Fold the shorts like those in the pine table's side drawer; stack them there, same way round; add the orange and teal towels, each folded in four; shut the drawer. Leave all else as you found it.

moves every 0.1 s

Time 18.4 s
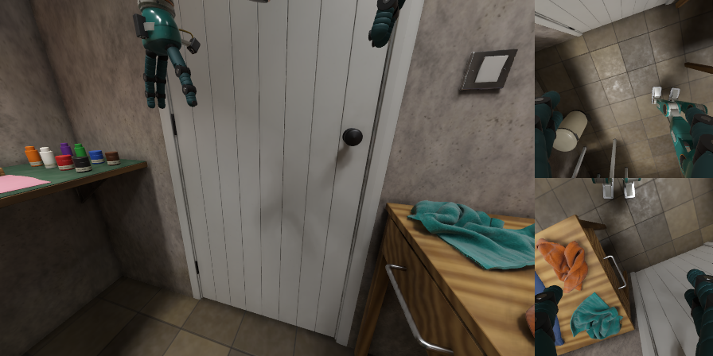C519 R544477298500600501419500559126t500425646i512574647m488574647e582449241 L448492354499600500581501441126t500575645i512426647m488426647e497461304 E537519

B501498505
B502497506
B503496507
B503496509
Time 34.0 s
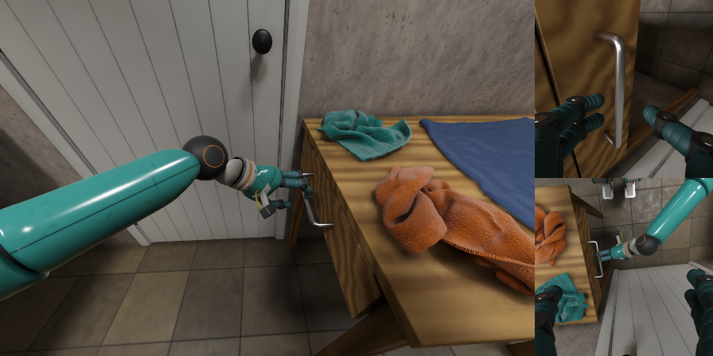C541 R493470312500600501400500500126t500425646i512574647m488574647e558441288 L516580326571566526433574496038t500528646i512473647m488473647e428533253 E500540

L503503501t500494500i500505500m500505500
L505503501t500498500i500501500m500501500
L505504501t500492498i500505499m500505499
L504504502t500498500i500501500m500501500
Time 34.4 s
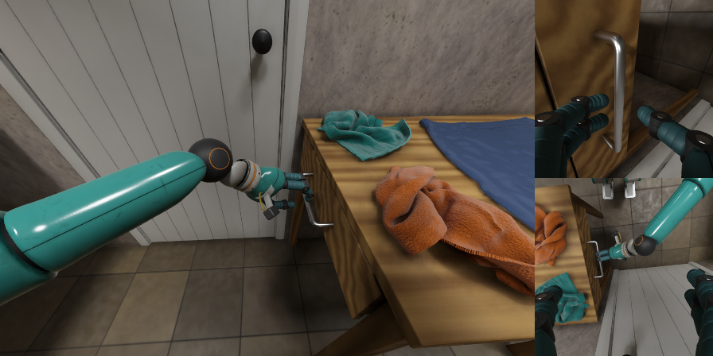C541 R493470312500600501400500500126t500425646i512574647m488574647e558441288 L518582326571566526433574495027t500522645i512477646m488477646e430533253 E500540

L504503502t500494498i500505499m500505499
L505502502t500502500i500500501m500500501
L504503502
L504504501t500503501i500499500m500499500
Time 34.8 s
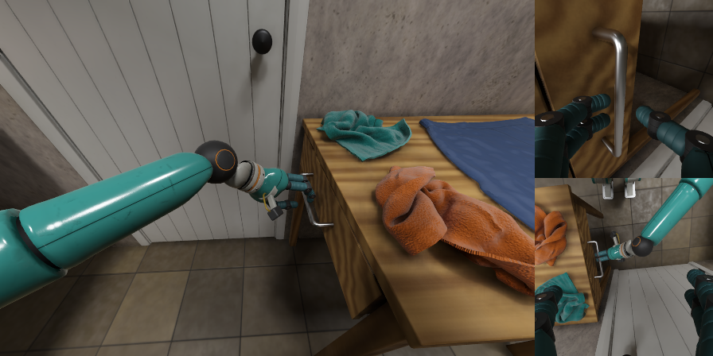C541 R493470312500600501400500500126t500425646i512574647m488574647e558441288 L520583327571566526433574496027t500522645i512478647m488478647e433533254 E500540

L504504501
L504504501
L504504502
L505504502
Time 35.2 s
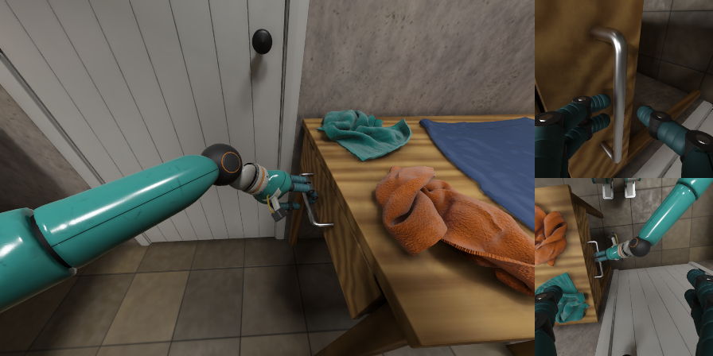C541 R493470312500600501400500500126t500425646i512574647m488574647e558441288 L521585328571566526433574495028t500523645i512478646m488478646e435533255 E500540

L504503502
L504503501
L504504501
L505504501
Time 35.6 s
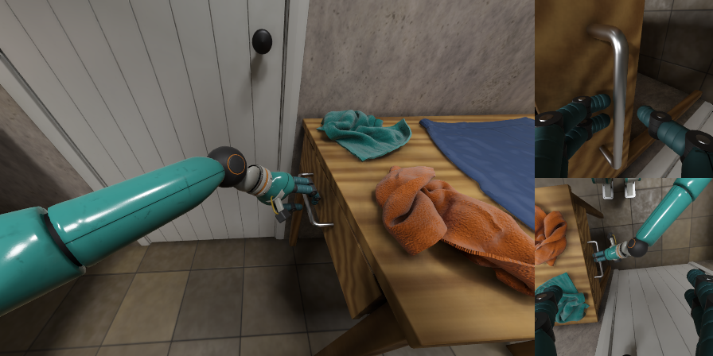C541 R493470312500600501400500500126t500425646i512574647m488574647e558441288 L523586328571566526433574496028t500523645i512478646m488478646e437532255 E500540

L505503502
L504503502
L504504501
L504504501
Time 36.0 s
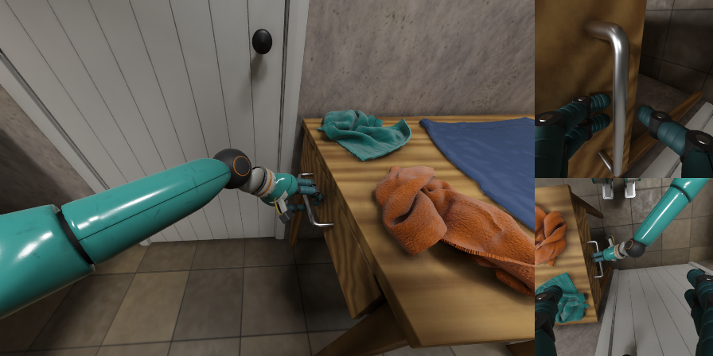C541 R493470312500600501400500500126t500425646i512574647m488574647e558441288 L525588329571566526433574495028t500523645i512478646m488478646e440532256 E500540

L505503502
L503503502
hold
hold
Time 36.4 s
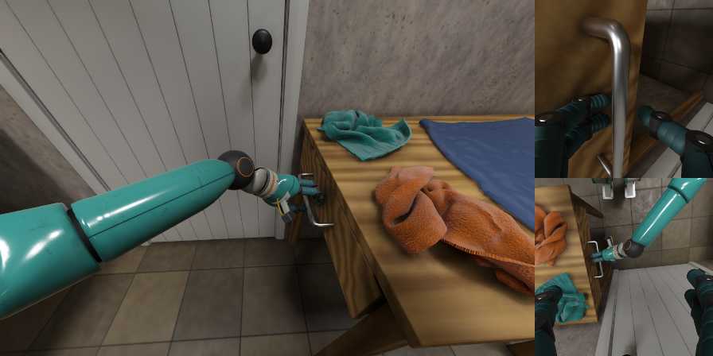C541 R493470312500600501400500500126t500425646i512574647m488574647e558441288 L526589329571566526433574496028t500523645i512478646m488478646e441531257 E500540

L501500500
hold
hold
Lt500496500i500504500m500504500
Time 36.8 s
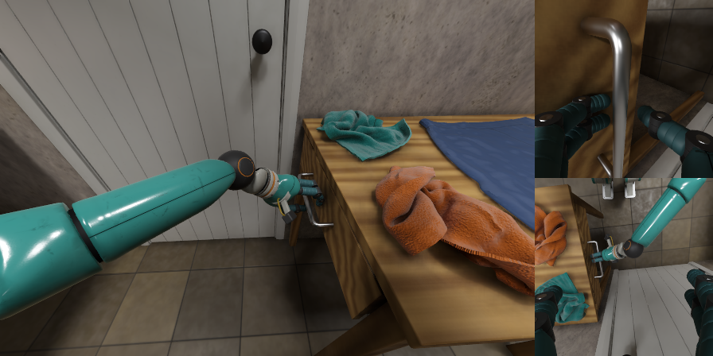C541 R493470312500600501400500500126t500425646i512574647m488574647e558441288 L526589329571566526433574495027t500523645i512478646m488478646e442531257 E500540

hold
Lt500496500i500504500m500504500
Lt500496500i500504500m500504500
Lt500496500i500504500m500504500
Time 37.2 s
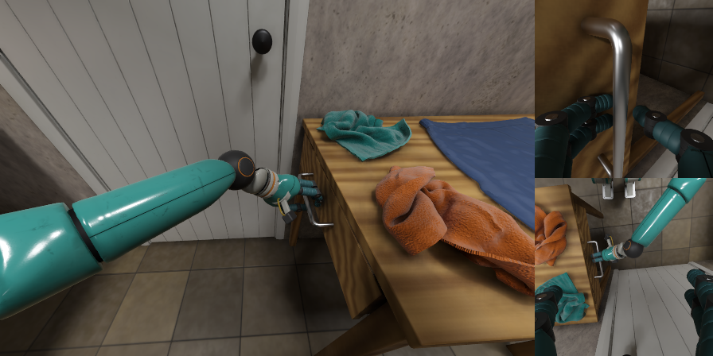C541 R493470312500600501400500500126t500425646i512574647m488574647e558441288 L527589329571566526433574496017t500517645i512483646m488483646e442531257 E500540

Lt500496500i500504500m500504500
Lt500496500i500504500m500504500
Lt500496500i500504500m500504500
Lt500496500i500504500m500504500
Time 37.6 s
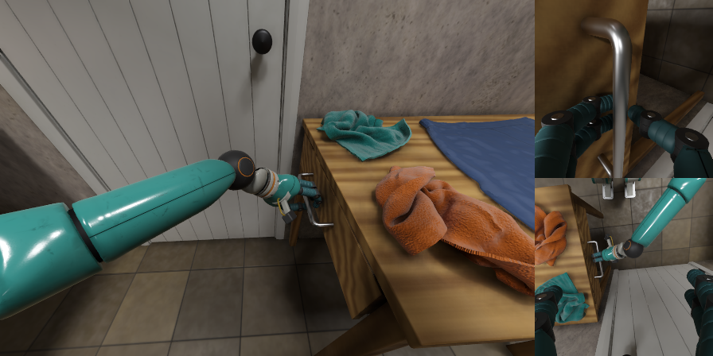C541 R493470312500600501400500500126t500425646i512574647m488574647e558441288 L526589329571566526433574496008t500512645i512488646m488488646e442531257 E500540

Lt500496500i500504500m500504500
Lt500496500i500504500m500504500
Lt500496500i500504500m500504500
Lt500496500i500504500m500504500
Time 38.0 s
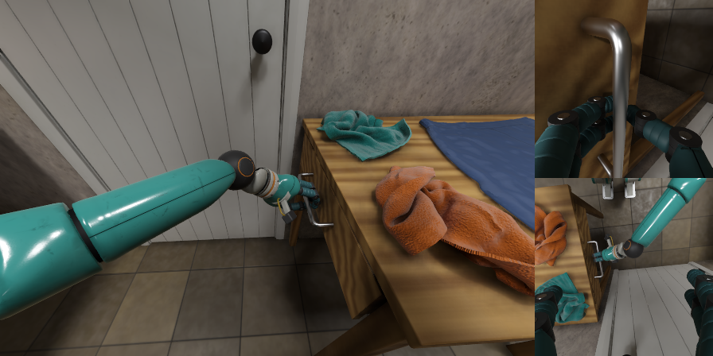C541 R493470312500600501400500500126t500425646i512574647m488574647e558441288 L526589329571566526433574496000t500508645i512492646m488492646e442531257 E500540

Lt500499500i500501500m500501500
Lt500491496i500507497m500507497
Lt500483490i500514493m500514493
Lt500476485i500519490m500519490
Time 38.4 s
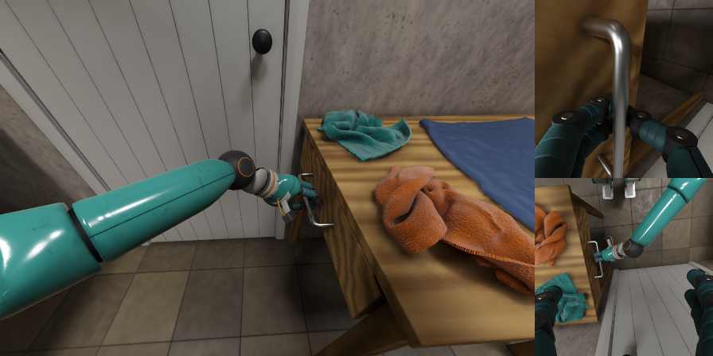C541 R493470312500600501400500500126t500425646i512574647m488574647e558441288 L526589329571566526433574496000t500502643i512497645m488497645e442531257 E500540

Lt500482490i500514493m500514493
Lt500487493i500511495m500511495
Lt500489494i500509496m500510496
Lt500493497i500506498m500506498
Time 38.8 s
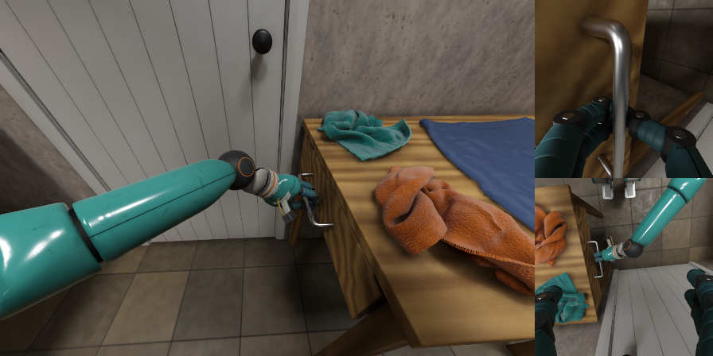C541 R493470312500600501400500500126t500425646i512574647m488574647e558441288 L527589329571566526433574496000t500501643i512497645m488497645e442531257 E500540

L499500500m500507497
L497500500i500507497
L495500499t500489494i500509495m500509495
L493500499t500487492i500511494m500512494
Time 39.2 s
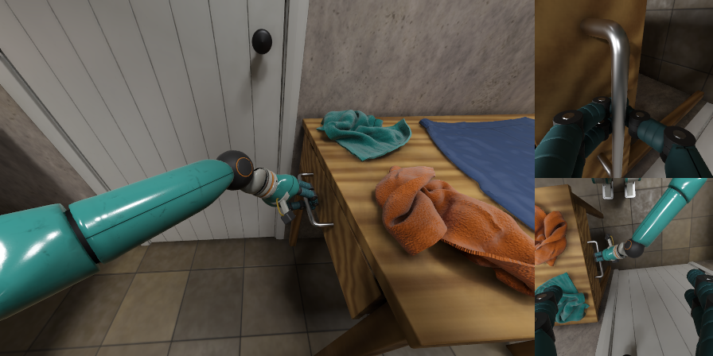C541 R493470312500600501400500500126t500425646i512574647m488574647e558441288 L526589329571566526433574496000t500501643i512497645m488495646e441532256 E500540

L491500500t500485491i500513494m500514493
L487500500t500483489i500515492m500517491
L482500499t500481488i500517491m500520490
L478500499t500481487i500518490m500521489
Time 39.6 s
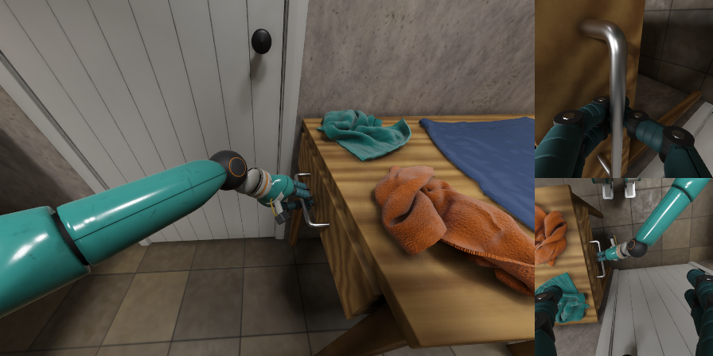C541 R494470312500600501400500500126t500425646i512574647m488574647e558441288 L522589329571566525433574496000t500499643i512497645m488495647e438532256 E500540

L475500499t500481487
L472500499
L471500499
L470500498
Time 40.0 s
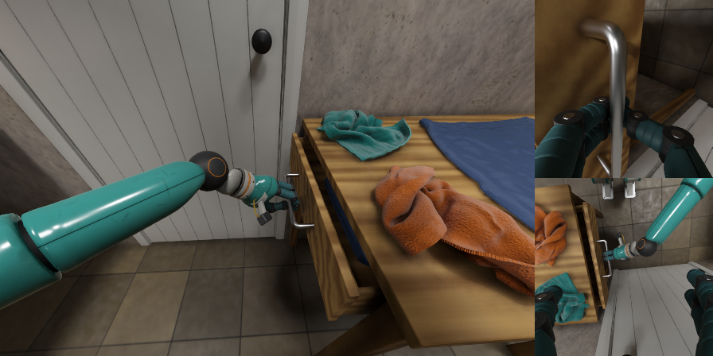C541 R493470312500600501400500500126t500425646i512574647m488574647e558441288 L513589328571566525433574496000t500499642i512497645m488495646e432533254 E500540

L470500498
L470500498
L470500498
L470500498
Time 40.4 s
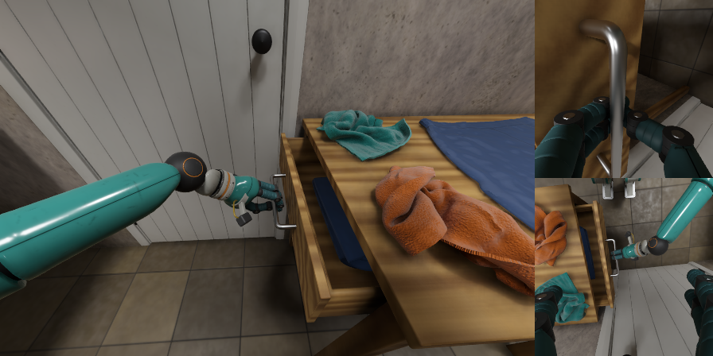C541 R494470312500600501400500500126t500425646i512574647m488574647e558441288 L503589328571566525433574496000t500499642i512498645m488495646e425534251 E500540

L470500498
L470500498
L469500498
L469500498
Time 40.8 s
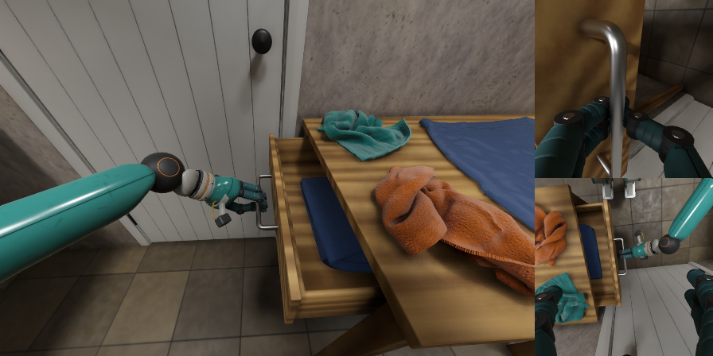C541 R494470312500600500400500500126t500425646i512574647m488574647e558441288 L493589327571566525433574496000t500499642i512498645m488495646e418534248 E500540

L470500498
L470500498
L470500498
L469500498
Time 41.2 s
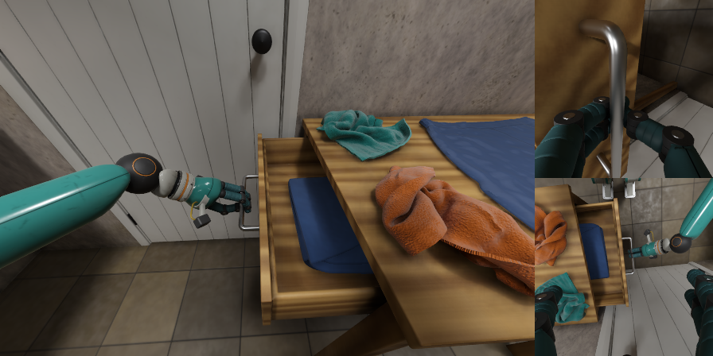C541 R494470312500600501400500500126t500425646i512574647m488574647e558441288 L483589326571566525433574496000t500499642i512497645m488495646e412533246 E500540

L470500498
L469500498
L470500498
L469500498
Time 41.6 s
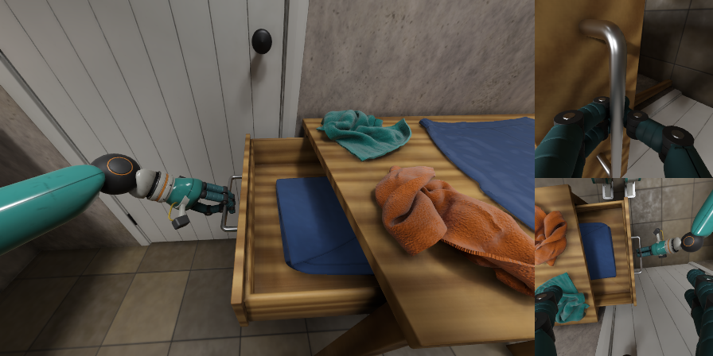C541 R493470312500600501400500500126t500425646i512574647m488574647e558441288 L474589326571566525433574496000t500499642i512497645m488495646e407532244 E500540

L471500498
L475500498
L481500498
L485500498
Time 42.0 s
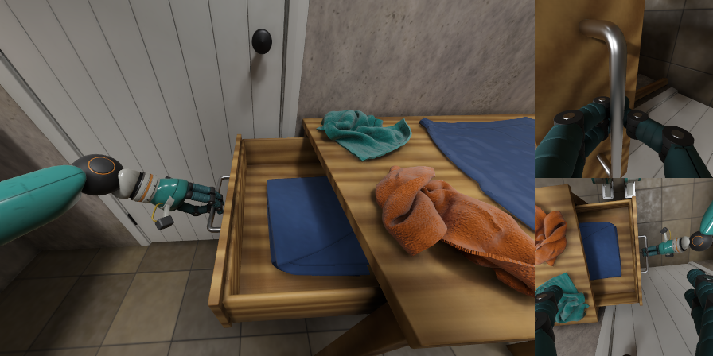C541 R493470312500600501400500500126t500425646i512574647m488574647e558441288 L467589325571565526433574496000t500499642i512497645m488495646e404531242 E500540

L487500498
hold
hold
hold
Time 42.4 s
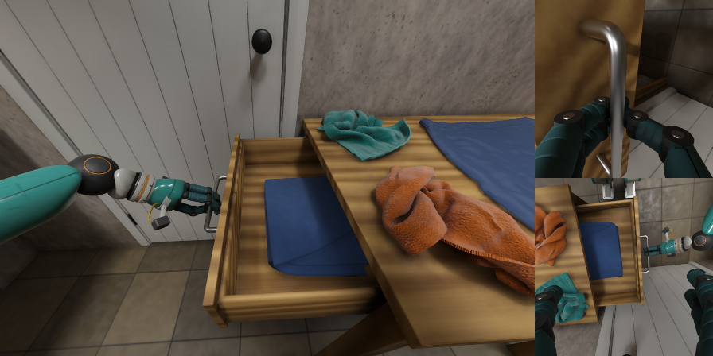C541 R493470312500600501400500500126t500425646i512574647m488574647e558441288 L465589325571566526433574496000t500499642i512497645m488495646e403531241 E500540

L493500499
L491500499
L488500498
L487500498
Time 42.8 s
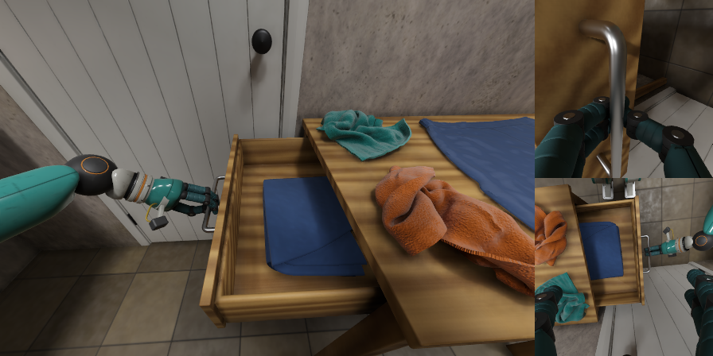C541 R493470312500600501400500500126t500425646i512574647m488574647e558441288 L464589325571566526433574496000t500499642i512497645m488495646e403531241 E500540

L487500498
L488500498
L487500498
L487500498
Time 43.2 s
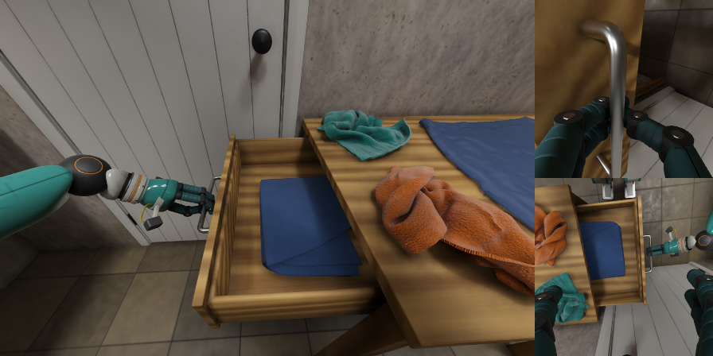C541 R493470312500600501400500500126t500425646i512574647m488574647e558441288 L462589325571565526433574496000t500499642i512497645m488495646e402530241 E500540

L487500498
L487500498
L487500498
L487500498
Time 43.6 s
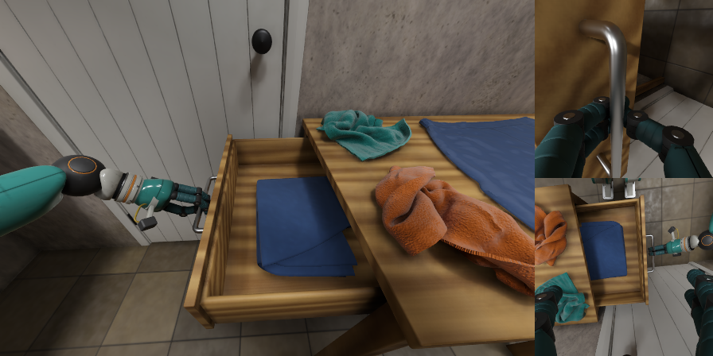C541 R493470312500600500400500500126t500425646i512574647m488574647e558441288 L459589325571566526433574496000t500499642i512497645m488495646e401530240 E500540

L487500498
L487500498
L488500498
L488500498
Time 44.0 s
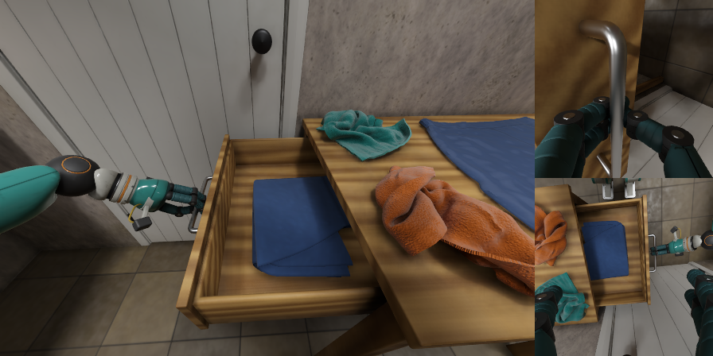C541 R493470312500600501400500500126t500425646i512574647m488574647e558441288 L457589325571566525433574496000t500499642i512497645m488495646e400530240 E500540

L487500498
L487500498
L487500498
L487500498
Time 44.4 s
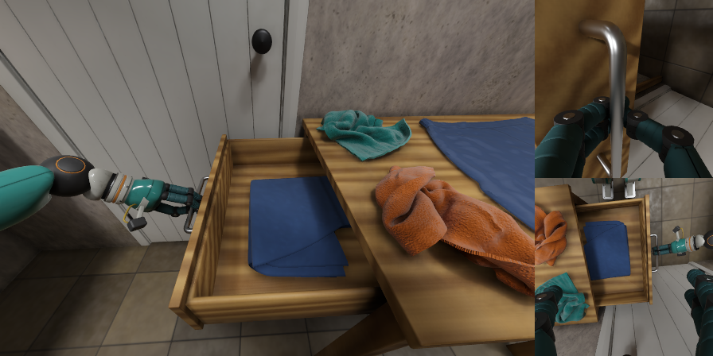C541 R493470312500600501400500500126t500425646i512574647m488574647e558441288 L454589325571566526433574496000t500499642i512497645m488495646e399529240 E500540

L487500498
L487500498
L487500498
L487500498
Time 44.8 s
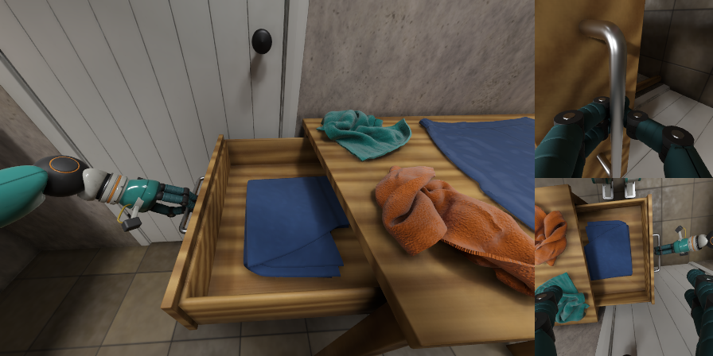C541 R493470312500600501400500500126t500425646i512574647m488574647e558441288 L452589325571566525433574496000t500499642i512497645m488495646e398529239 E500540

L487500498
L487500498
L487500498
L487500498
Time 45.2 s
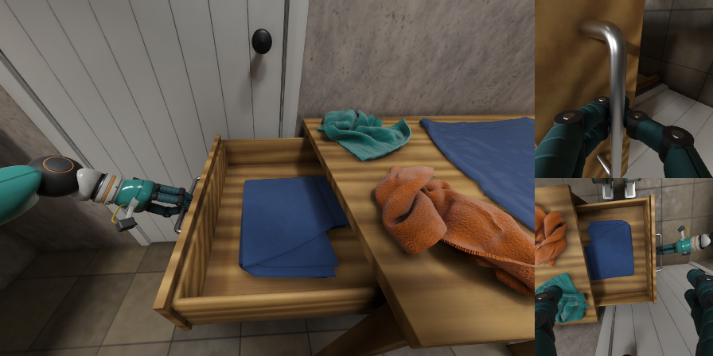C541 R493470312500600501400500500126t500425646i512574647m488574647e558441288 L449589324571566526433574496000t500499642i512497645m488495646e398529239 E500540

L487500498
L487500498
L487500498
L487500498
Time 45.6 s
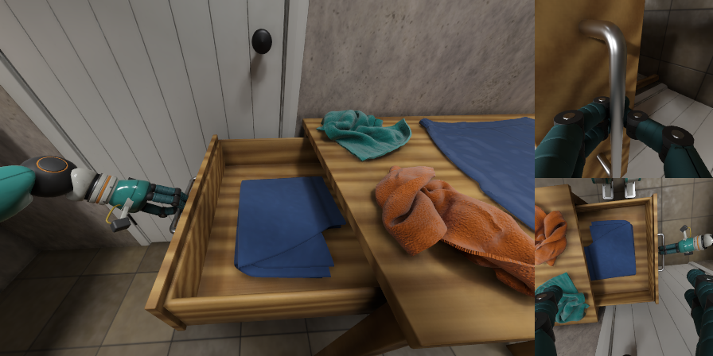C541 R493470312500600501400500500126t500425646i512574647m488574647e558441288 L447589324571565526433574496000t500499642i512497645m488495646e397528239 E500540

L487500498
L487500498
L487500498
L487500498
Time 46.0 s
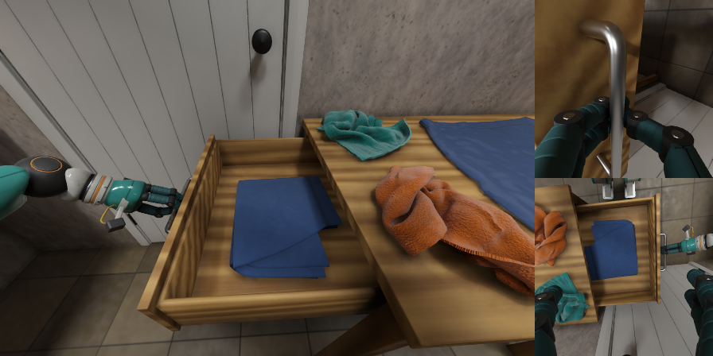C541 R493470312500600501400500500126t500425646i512574647m488574647e558441288 L444589324571566526433574496000t500499642i512497645m488495646e396528238 E500540

L487500498
L487500498
L487500497
L487500497
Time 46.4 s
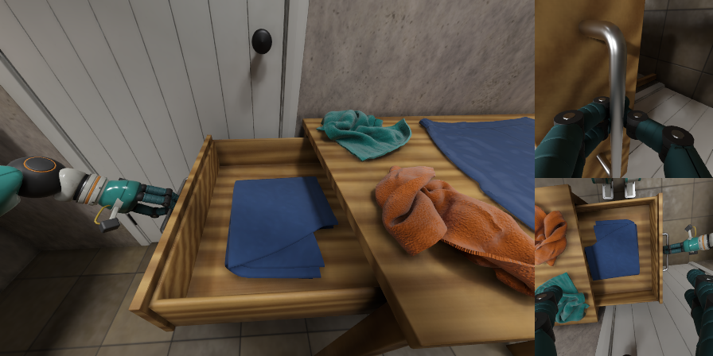C541 R493470312500600501400500500126t500425646i512574647m488574647e558441288 L442589324571566526433574496000t500499642i512497645m488495646e395528238 E500540

L487500498
L487500498
L487500498
L487500498
